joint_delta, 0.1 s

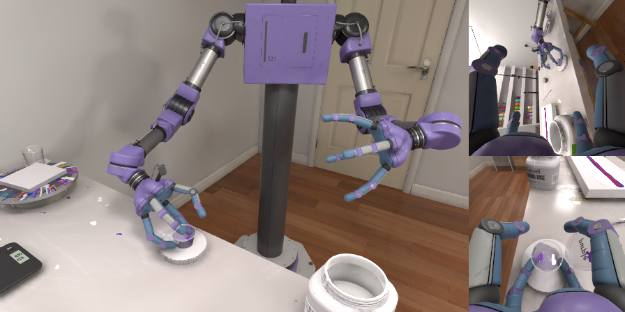R joints 23 27 61 108 -85 77, 707 -330 77, 46 73 -50, 42 -68 -61, 95, tips 0 -60 179, 60 0 179, -7 55 177, -54 7 177. L joints 28 10 81 122 -116 27, 642 86 276, 5 -96 -28, -87 9 -48, 195, tips 0 110 179, 110 0 179, 0 -111 179, -110 0 179. Camera 1407 -180 637, -90 -2 -43, -2 100 1

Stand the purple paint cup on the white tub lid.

R500501505501498506499t500499500i502500500m489498498r502511498 Lt500500500i500500500m500500500
